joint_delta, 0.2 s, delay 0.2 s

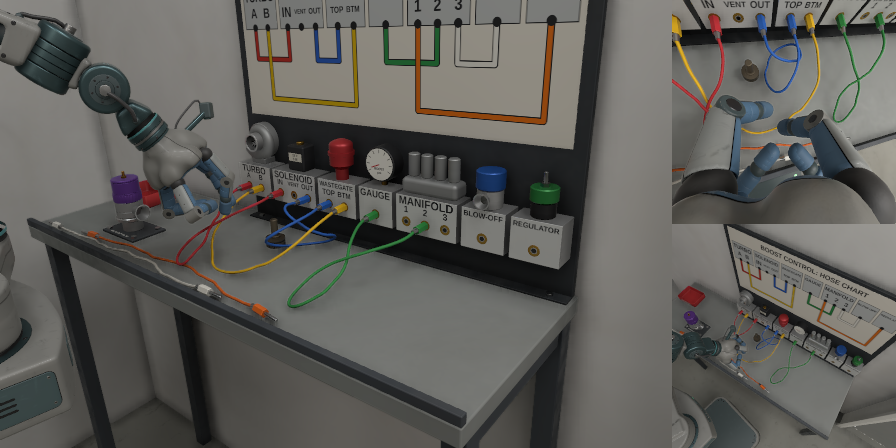R joints -74 89 -12 141 2 17 117, 463 52 121, 54 -18 -82, -62 -75 -24, 34, tips 0 -33 158, 1 0 151, 0 20 124, -21 0 124. Torso joints 561. Base. Camera 60 -771 431, 57 74 -36, 78 -63 -5

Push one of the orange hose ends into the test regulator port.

R408653575451538490597500t500500500m500501501r500500500 B500500500
